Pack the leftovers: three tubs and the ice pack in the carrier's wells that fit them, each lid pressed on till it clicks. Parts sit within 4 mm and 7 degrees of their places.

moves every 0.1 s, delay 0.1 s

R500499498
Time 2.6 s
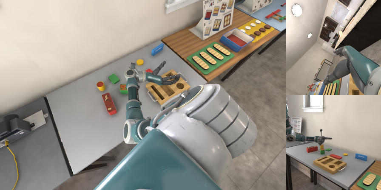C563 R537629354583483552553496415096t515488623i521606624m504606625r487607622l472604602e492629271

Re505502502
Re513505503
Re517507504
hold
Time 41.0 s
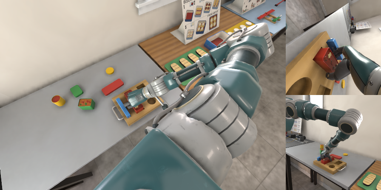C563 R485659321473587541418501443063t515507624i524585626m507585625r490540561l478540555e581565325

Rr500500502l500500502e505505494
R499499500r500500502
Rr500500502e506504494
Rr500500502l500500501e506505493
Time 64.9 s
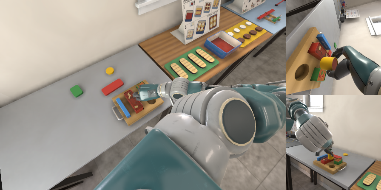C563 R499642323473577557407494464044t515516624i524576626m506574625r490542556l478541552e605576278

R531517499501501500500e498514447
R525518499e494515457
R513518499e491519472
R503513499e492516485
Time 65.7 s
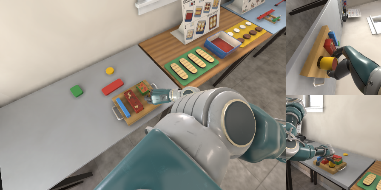C563 R513651324472576558407493465044t515516624i524576626m506574625r490542556l478542551e602587253

hold
hold
R497499500
hold
R497500500
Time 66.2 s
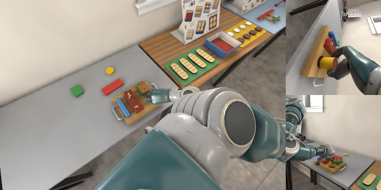C563 R512651324473576558407494465044t515516624i524575626m506575625r490543555l478542551e602587254

hold
hold
hold
R499500499500499501500
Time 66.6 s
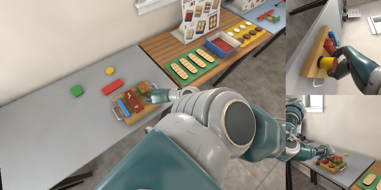C563 R512651324473576558407493465044t515516624i524575626m506575625r490543555l478542551e602587254

R499502497499499501500e496506495
R498504497498499500500t503527494e495510492
R498504498e494511493
R499504499e494509493
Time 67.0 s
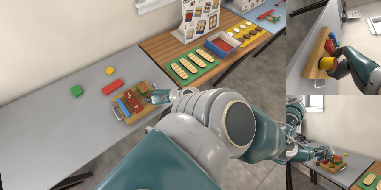C563 R512652323471577557407492463044t515516624i524576626m506575625r490543555l478542551e601589252

R499503499e494509492
R499502499e494508492
R500501499e494507493
R499501499499500498500e495507496
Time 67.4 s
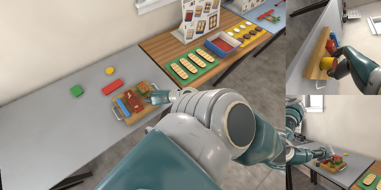C563 R512654323471577557407492463044t516516624i524576626m506574625r490543555l478542551e599593248

R498502500497500497500e495508502
R496502502496500496500e496508506
R496503502496500496500e496508507
R496503502496500495500e497507509
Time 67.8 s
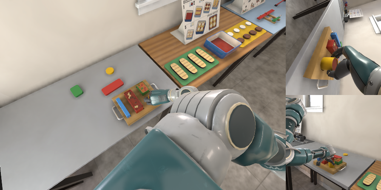C563 R512655323475581553407495464044t516516624i524575626m506574625r490543555l478542551e596597248

R497503501496500495500
R496503502497500496500
R497504501497500497500
R498504501
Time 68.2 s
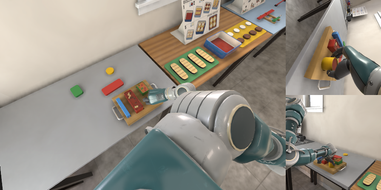C563 R511657324480585549407499464044t516516624i524575626m506574625r490543555l478542551e595599252

R498505500
R499505499
R499505499
R499504499
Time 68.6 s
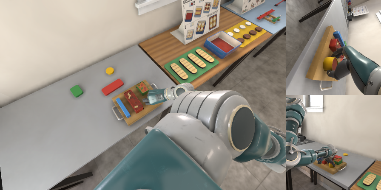C563 R511659324481585548407499464044t516516624i524575626m506574626r490543555l478542551e595600253

R498503500
R498502500
hold
R499501499
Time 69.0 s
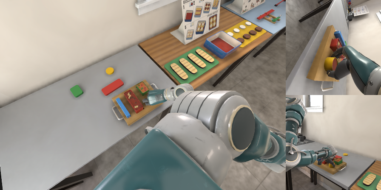C563 R511660324481585548407499464044t515516624i524575625m506574626r490543555l478542551e595601254

hold
Rt502526494m500489497
R499500500t501513498i499494499m500495499
R499499500t501500500i500501500m499500500
Rt500499500m500501500
Rt500499500i500501500m500501500
Rt500499500i500502500m500502500
Rt500497500i500503500m500503500
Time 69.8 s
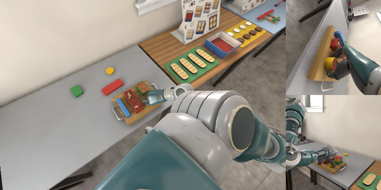C563 R511660324481585548407499464049t515513624i524578626m506577626r490543555l478542551e595600254

Rt500492500i500508500m500509500r500499502l500499501
R498499500t500499500i500502500m500503500r500498506l501497503
R498492500t500496500i500505500m500506500r500499505l501498506
R498484500t500495500i500507500m500507500r500499507l501499504
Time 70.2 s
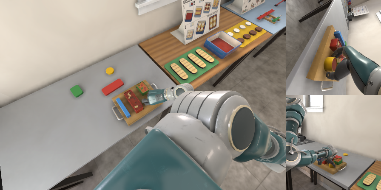C563 R511660324481585548407499464059t515509625i524583626m506583626r490541559l478540553e595600254

R491473500500499500500i500507500
R480466502500498500500r500499503l500500502
R465471506500497500500r500500502
R454482508500497500500l500500502
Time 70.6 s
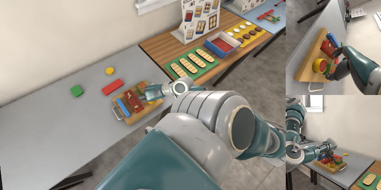C563 R505648325480585548407499462071t515504625i524590626m506590626r490540565l478540557e596599258

R447493509500496500500e474529543
R445500508500495500500l501500501e467531543
R445503508500495500500e463528541
R446504508500495500500l500500501e460525537
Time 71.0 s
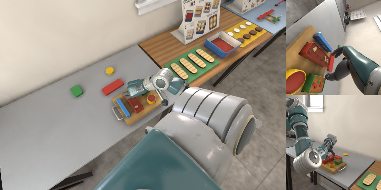C563 R484645328477585547410500457071t515504625i524590626m506590626r490540566l479540559e586610275

R446505508500495500500l500499501e456523533
R447506507500495501500e454520529
R447505507500494501500e453517525
R447505507500494500500e451514523
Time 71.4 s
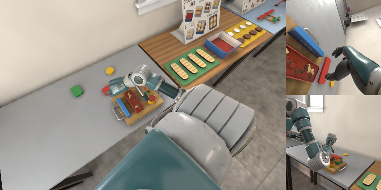C563 R461648332474586545413500451071t515504625i524590626m506590626r490540566l478539560e567621290

R447505507500495500500e450511520
R447505507500495501500e450508518
R447504507500494501500e450504516
R448504507500495500500
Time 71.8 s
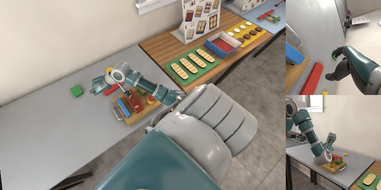C563 R438650336471586542417500444071t515504625i524590626m506590626r490540566l479539560e545626299

R448504507501495500500
R448505507501495501500
R447505508500496501500
R448506508500496500500
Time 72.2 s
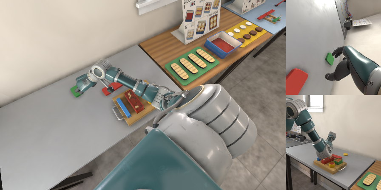C563 R416653340468586540422500438071t515504625i524590626m506590626r490540566l479539560e523625305

R450507507500496500500
R455508505501497501500e457482509
R468510503501498501500e470484508
R482511502
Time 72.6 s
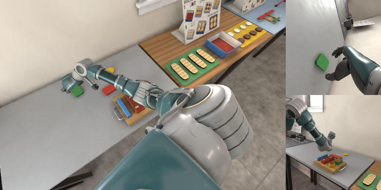C563 R395657343466586539425500434071t515504625i524590626m506590626r490540566l478539560e503618308

R493508501
hold
hold
hold
hold
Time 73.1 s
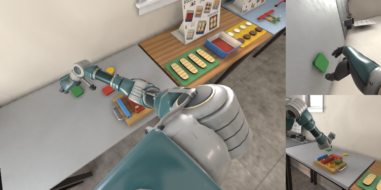C563 R392660343465586539425500433071t515504625i524590626m506590626r490540566l479539560e498616309

hold
R501499498
R502499497
hold
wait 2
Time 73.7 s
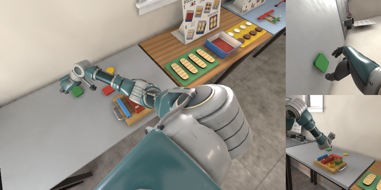C563 R393660343465585539425500434071t515504625i524590626m506590626r490540566l479539560e499616309

Rm500500499
Rt500497500i498504500m499489497
Rt500491500i495510500m499471484
Rt500487499i494510499m500458463
Rt500488498i494510498m501469457
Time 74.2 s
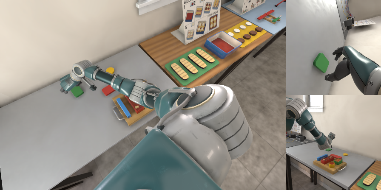C563 R393660343465585539425500434070t515497625i520598626m505566615r490540566l479539560e499616309

Rm501486471
hold
Rt500499500m500499494
hold
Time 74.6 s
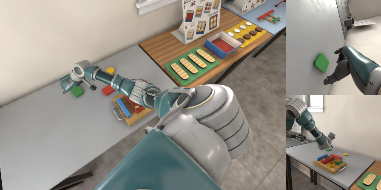C563 R393660343465585539425500433072t515488623i515605624m506544578r490540566l479539560e499616309

Rt500505501i500499500
R500503499t500513502i500494502
R500508499t500513501i500489501
R500514498t500506500i500490501
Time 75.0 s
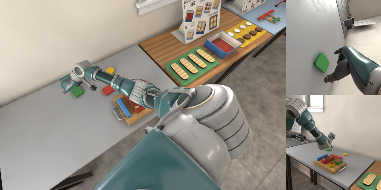C563 R392661343465585539425500434061t515497625i515602625m506543574r490540566l479539560e499616309

R500521498t500504500i500496500
R500520498t500503500i500496500
R500515498t500506500i500495500
R500507499t500501500i499500500
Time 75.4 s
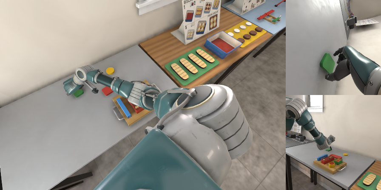C563 R392668343465586539425500433050t515503625i515592626m506543574r490540566l479539560e497617307

Rt500501500i500499500
Rt500499500i500499500
hold
Rt500501500
R500501498t500504500i500496500
R500502498
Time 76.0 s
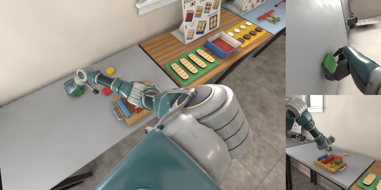C563 R392670343465585539425500433047t515505624i515590626m506543574r490540566l479539560e497617307

Rt500504500i500496500
Rt500504500i500496500
Rt500504500i500496500
R501500499t500504500i500496500
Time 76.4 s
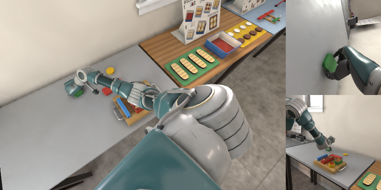C563 R392670343465585539425500433039t515510624i515584626m506543574r490540566l479539560e497617307

Rt500503500i500495500
Rt500501500i500498500
Rt501508499i501491499m500500498r500500499l500501499
Rt501517498i501484498m500500497r500500497l501500497
Rt501520497i501481497m500500497l501501497
Rm500500497r500500497
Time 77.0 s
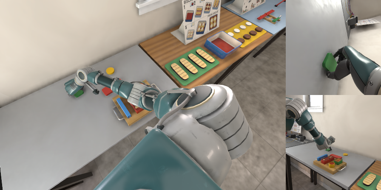C563 R392671343465585539425500433035t515512624i515581625m506543572r490540565l479539558e497617307

Rt501522497i502479497m500500497r500500497l501500498
Rm500500497l500500498
Rm500500497r500500497l500500498
R501494498
R504486498m500500497r500501497l500501498
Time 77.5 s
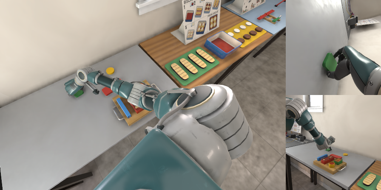C563 R392671343465585539425500433034t515513624i515581625m506544568r490540560l479540555e497617307

R517480498
R532478499500501500500m500500497r500501498l500501498
R543480499
R547485498500501500500m500501498r500501499l500501499
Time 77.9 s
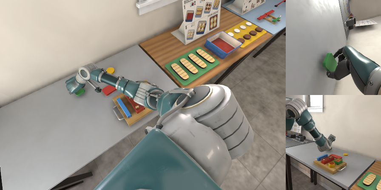C563 R400663343466585539425500434034t515513624i515581625m506544564r490541558l478541552e506619308

R549489497499502499500
R549490498
R549490498500502500500r499501499
R550491498
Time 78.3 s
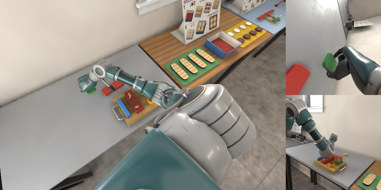C563 R420658343467586539424500436035t515513624i515581625m506545562r490542557l478542551e526622309

R550491498500502500500e547497495
R550491499500502500500e546494494
R550491498500502500500e547489494
R550491498500502499500e548485494
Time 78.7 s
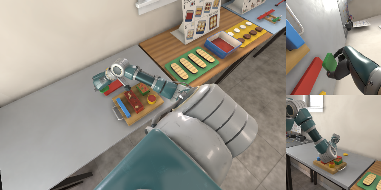C563 R441653342467585541422500438035t515513624i515581625m506545562r489543556l478542551e547620307

R550491498500502499500e547482492
R550491499500502500500
R549491498500502500500
R549491498
